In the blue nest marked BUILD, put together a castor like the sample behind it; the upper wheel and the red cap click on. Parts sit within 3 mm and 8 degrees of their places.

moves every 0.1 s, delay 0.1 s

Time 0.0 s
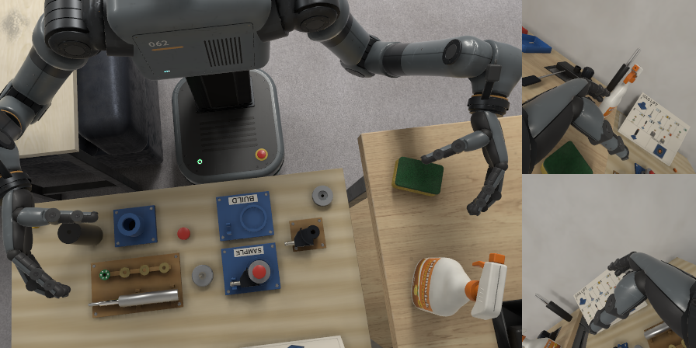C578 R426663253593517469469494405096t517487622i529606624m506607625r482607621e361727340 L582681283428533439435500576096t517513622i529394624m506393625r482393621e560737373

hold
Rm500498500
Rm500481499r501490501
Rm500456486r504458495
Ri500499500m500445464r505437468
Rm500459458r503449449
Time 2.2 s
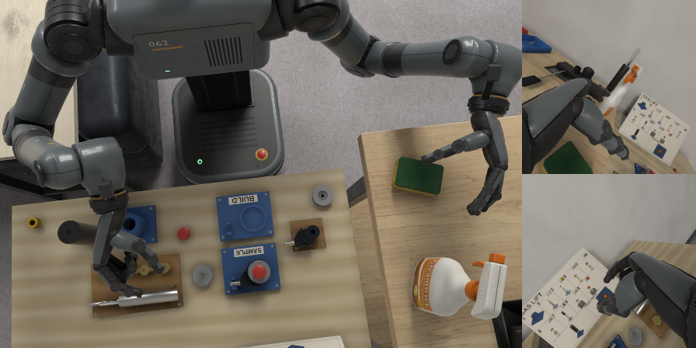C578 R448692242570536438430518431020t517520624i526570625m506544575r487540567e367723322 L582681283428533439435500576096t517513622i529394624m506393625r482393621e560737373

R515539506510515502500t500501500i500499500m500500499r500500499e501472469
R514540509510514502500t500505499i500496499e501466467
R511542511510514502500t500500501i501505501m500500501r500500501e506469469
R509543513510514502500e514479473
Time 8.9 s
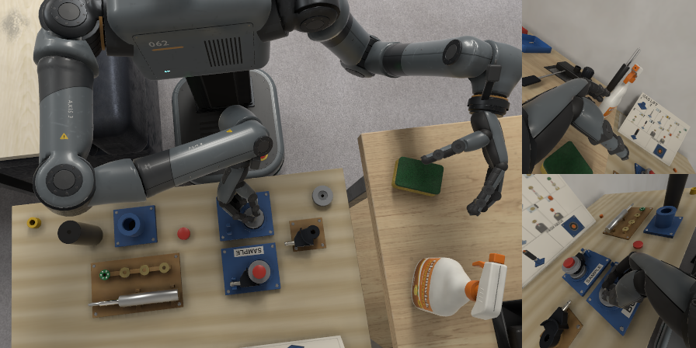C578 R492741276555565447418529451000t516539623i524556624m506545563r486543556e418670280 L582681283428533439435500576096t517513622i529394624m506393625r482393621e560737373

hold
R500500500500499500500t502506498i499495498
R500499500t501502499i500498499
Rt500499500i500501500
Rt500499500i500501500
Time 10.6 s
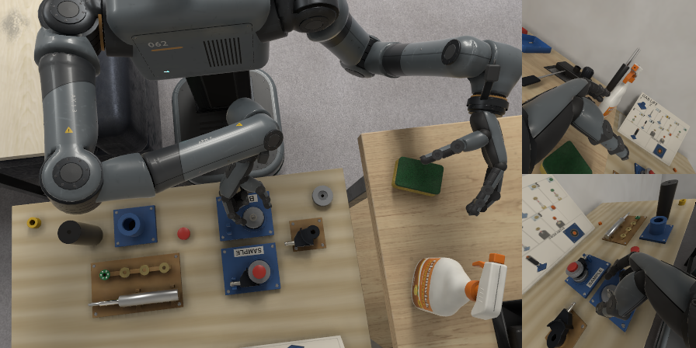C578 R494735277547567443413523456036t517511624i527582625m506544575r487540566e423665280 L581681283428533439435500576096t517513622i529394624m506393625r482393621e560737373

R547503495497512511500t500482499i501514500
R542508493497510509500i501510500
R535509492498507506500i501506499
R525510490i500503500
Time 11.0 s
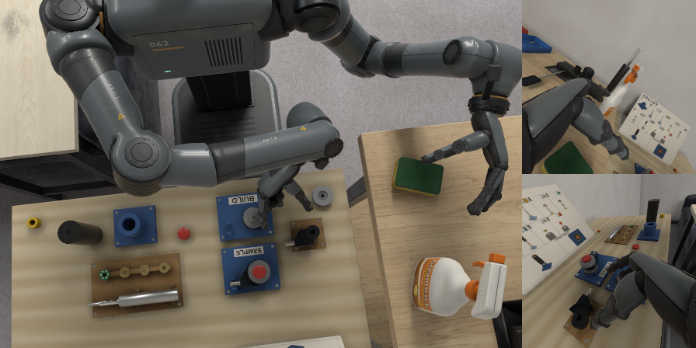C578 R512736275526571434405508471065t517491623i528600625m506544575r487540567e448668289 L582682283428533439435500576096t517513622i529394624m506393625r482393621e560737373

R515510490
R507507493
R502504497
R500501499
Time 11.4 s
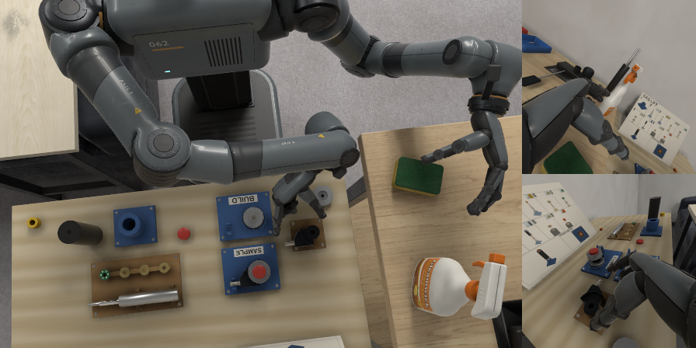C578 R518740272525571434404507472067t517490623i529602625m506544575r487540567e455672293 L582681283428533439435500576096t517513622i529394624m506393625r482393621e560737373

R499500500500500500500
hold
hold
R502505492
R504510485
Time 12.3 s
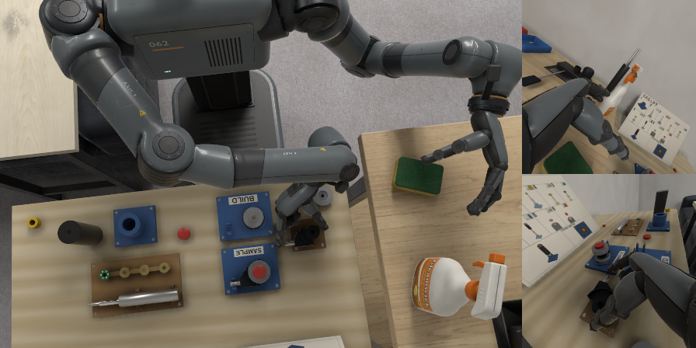C578 R520746265524571434404507472066t517490623i529602625m506544575r487540567e456676294 L582682283428533439435500576096t517513622i529394624m506393625r482393621e560737373

hold
R500501501
hold
hold
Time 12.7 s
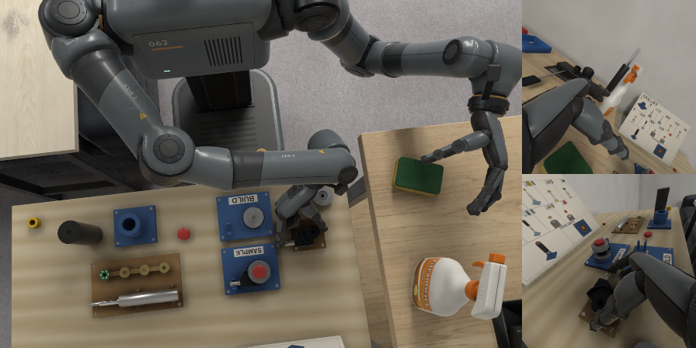C578 R520748265524571434404507472066t517490623i529602625m506544575r487540567e456679294 L582681283428533439435500576096t517513622i529394624m506393625r482393621e560737373

Rt500506501i500496500
R500499500t500508501i499494500
hold
Rt500505500i500495500
Rt500504501i499495501r500500499
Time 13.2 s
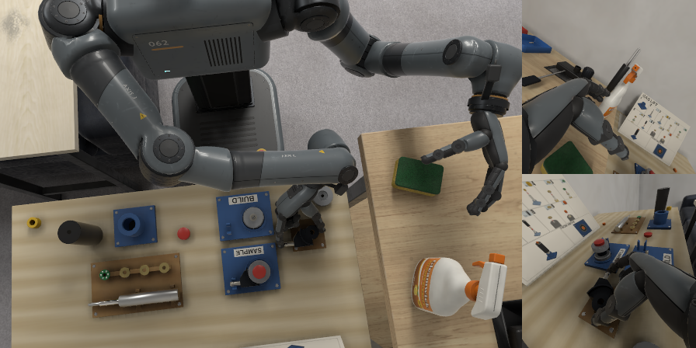C578 R520748265524571434404507472058t517496624i528598625m506544575r487540567e456679294 L582681283428533439435500576096t517513622i529394624m506393625r482393621e560737373

Rt500510502i499489502m500500497r500500497
Rt501515502i499485502
Rm500500497r500500497
Rt502515501i499485501m500500497r500500497
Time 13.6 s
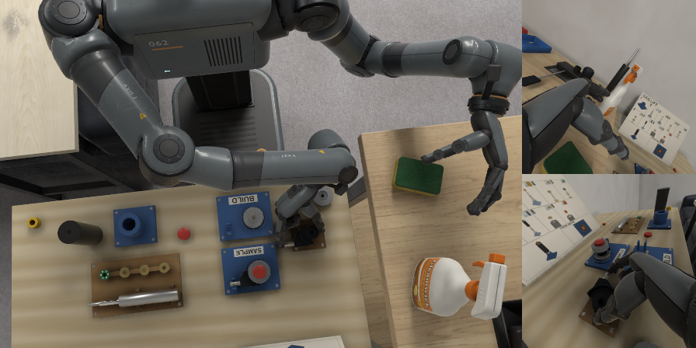C578 R520748265524571434404507472056t516498624i528596625m506544572r487540564e456679294 L582681283428533439435500576096t517513622i529394623m506393625r482393621e560737373

Rm500500497r500500497
R500499500m500500497r500500497
R500493500
R498486500m500500497r500501497
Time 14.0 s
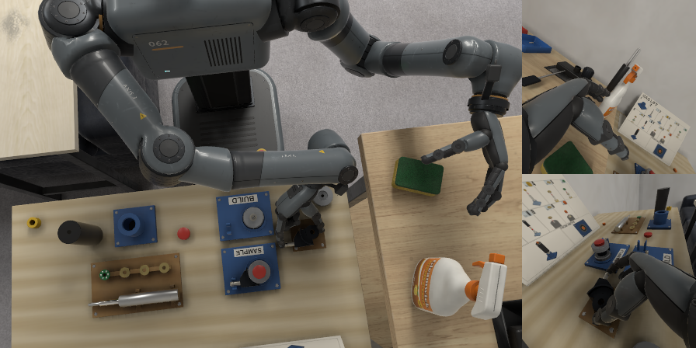C578 R520747265524571434404507472055t516498624i528595625m506544568r487540560e456679294 L582681283428533439435500576096t517513622i529394624m506393625r482393621e560737373

R493479502
R486475504
R473476507m500500497r500501499e480472487 Le501500500
R461479509500500500500e476460487
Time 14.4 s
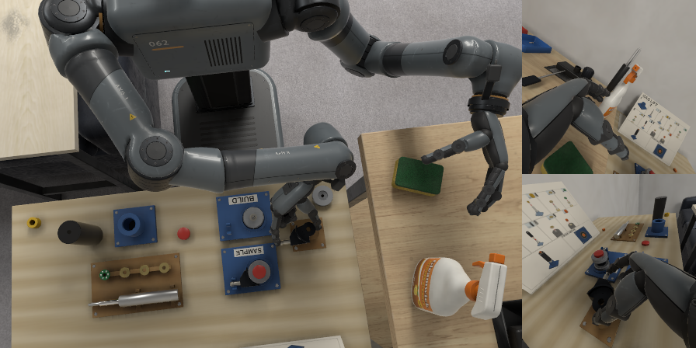C578 R516738266525571434404507472055t516498624i528595625m506544566r487541558e452674291 L582681283428533439435500576096t517513622i529394624m506393625r482393621e560737373

R453485511e476455491
R451490512m500501499r500501499e478456496
R455495512e480465498
R462500510500501500500e486474501
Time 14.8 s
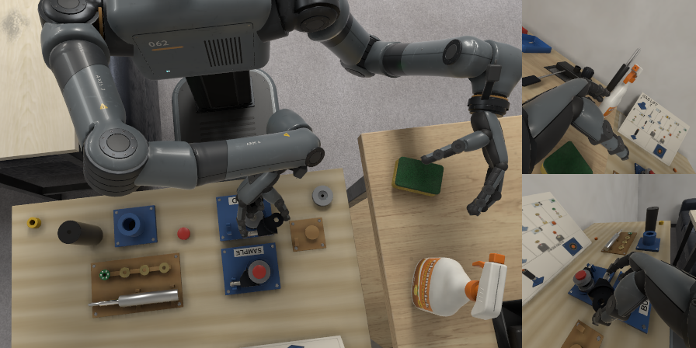C578 R496732271525570433404507471056t516498624i528595625m506545563r486542557e442656287 L582681283428533439435500576096t517513622i529394623m506393625r482393621e560737373

R472506506e492487501
R483509503
R492507502
R497504501
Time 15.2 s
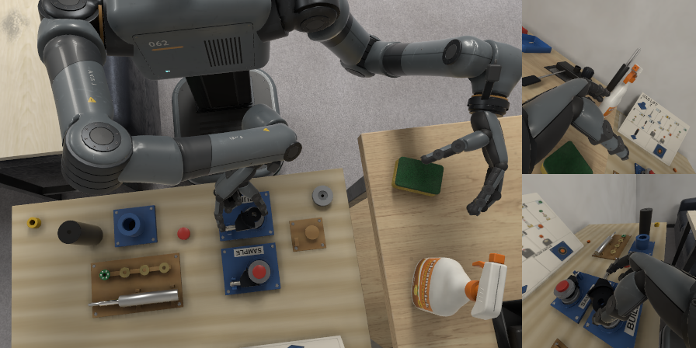C578 R486735274525570433404507472056t516498624i528595625m506545563r486543556e437649287 L582681283428533439435500576096t517513622i529394624m506393625r482393621e560737373

hold
hold
hold
R500504500500502500500t503514501e504501501
R499507500500504500500e509502503
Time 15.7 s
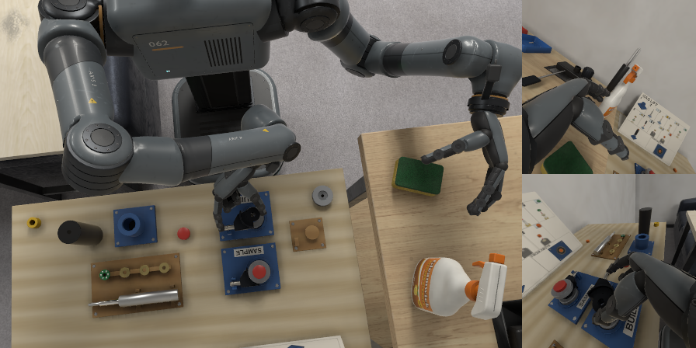C578 R486735274525570433404507472056t516498624i528595625m506545563r486543556e437650287 L582681283428533439435500576096t517513622i529394624m506393625r482393621e560737373

R499508500500504500500e510501504
R499507500e508499504
R499506500
R499505500
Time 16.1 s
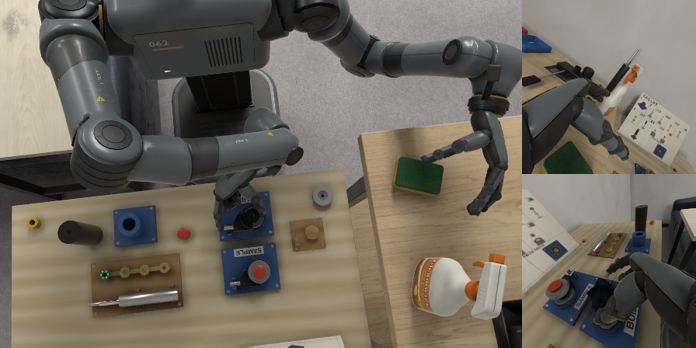C578 R485738274521570432403507477056t517498624i528595625m506545563r486543556e441650288 L582682283428533439435500576096t517513622i529394624m506393625r482393621e560737373

R499505500
R500505500
R501505500
R501505501
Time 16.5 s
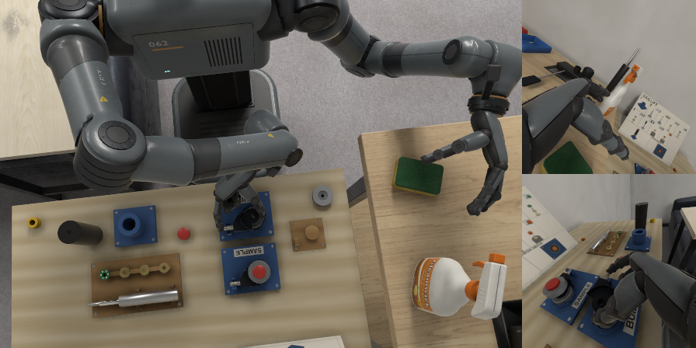C578 R485741274522570432403507477056t517498624i528595625m506545563r486543556e441651288 L582681283428533439435500576096t517513622i529394623m506393625r482393621e560737373

R501507501
R500508500
R500508500
R500506500
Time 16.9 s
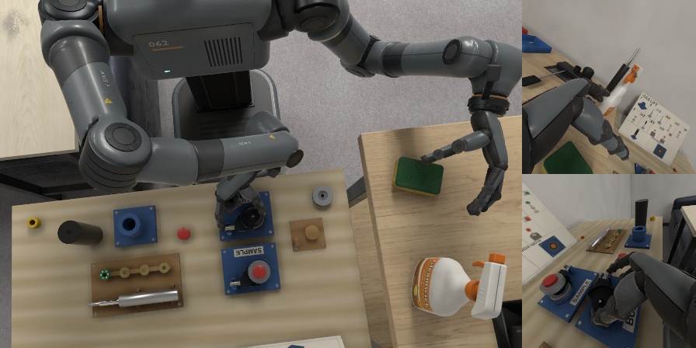C578 R485744274521570432403507477056t517498624i528595625m506545563r486543556e443653288 L582681283428533439435500576096t517513622i529394624m506393625r482393621e560737373

hold
hold
Rt501511501i499489501
R500499500t500504501i499496501
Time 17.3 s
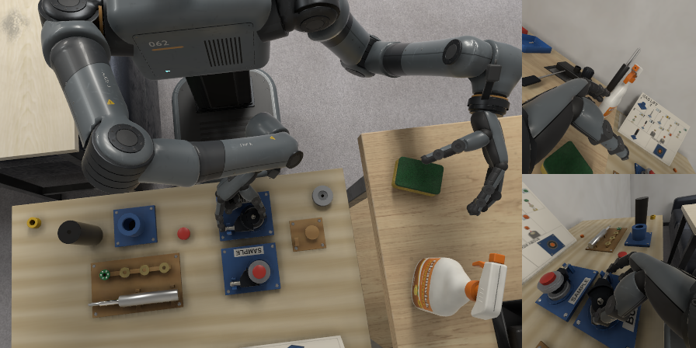C578 R485745274522570432403507477056t517498624i528595625m506545563r486543556e443654288 L582681283428533439435500576096t517513622i529394623m506393625r482393621e560737373

Rt500499500i500501500
Rt500499500i500501500
Rt500498500i500501500
Rt500498500i500502500
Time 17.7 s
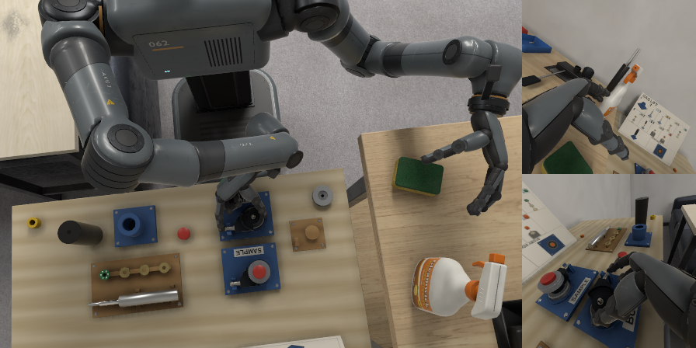C578 R485745274522570432403507477059t517496623i528597625m506545563r486543556e443654288 L582681283428533439435500576096t517513622i529394624m506393625r482393621e560737373

Rt500495500i500505500m500499502r500499502
Rm500499506r500499505
Ri500502500r500498506
Rm500500506r500498506
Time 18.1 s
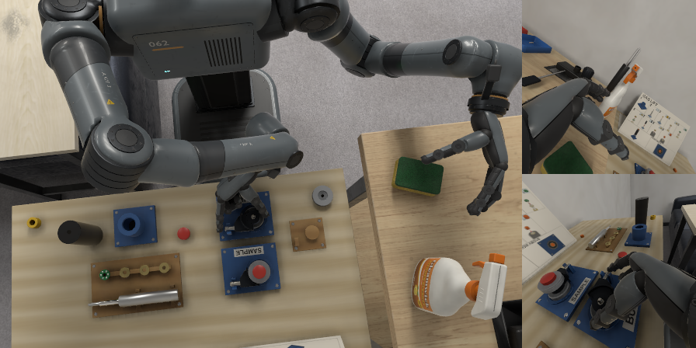C578 R485745274522570432403507477066t517491623i529602625m506544567r487542560e443654288 L582681283428533439435500576096t517513622i529394623m506393625r482393621e560737373

R500498500t500506501i500496501m500500507r500499506
R500491500t500511501i499490500
R502482501t500514501i499489500
R509476506t500511500i499491499
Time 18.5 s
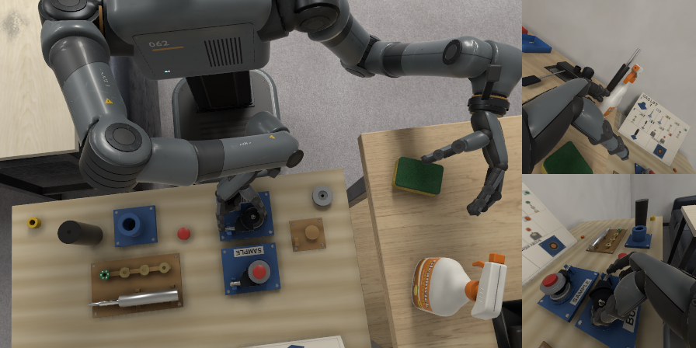C578 R486742274522570432403507477054t517499624i528594626m506544574r487540567e443653288 L582681283428533439435500576096t517513622i529394624m506393625r482393621e560737373

R518476511500498500500t500499500i500501500
R525483514500492500500t500504500i500495500m500500499r500500499
R527489515501486501500t500501500i500497500m500500501r500499500
R525494515501483501500m500500501r500499500
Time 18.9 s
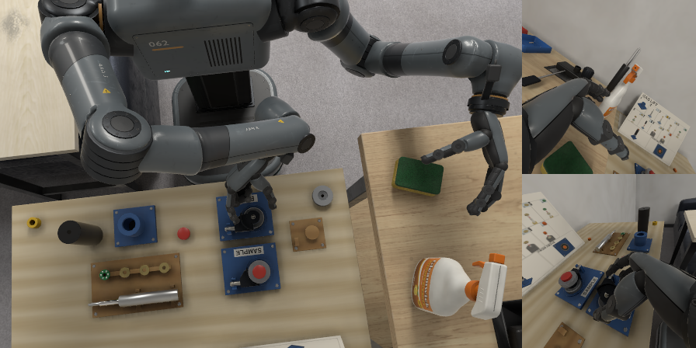C578 R494734279527571435405507469045t517505624i527588625m506544574r487540566e445648291 L582681283428533439435500576096t517513622i529394624m506393625r482393621e560737373

R523497513501482500500t500502500i500498500r500500501
R522499512502482500500t500501500i500497500m500500499r500501500
R522499512502482500500t500507500i499491500m500500497r500501498
R522501512501482500500t500501500i500499500m500500499r500500499
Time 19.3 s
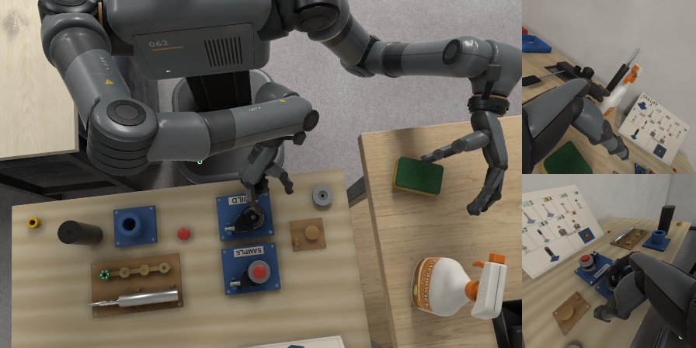C578 R505732285542572445416507446041t517507624i527585625m506544575r487540567e448645293 L582681283428533439435500576096t517513622i529394624m506393625r482393621e560737373

R523502512501482500500t500502500i500497500
R525504512502482500500t500498500i501504500m500500502r500500501
R527507511502483500500m500500501
R528513510501489500500
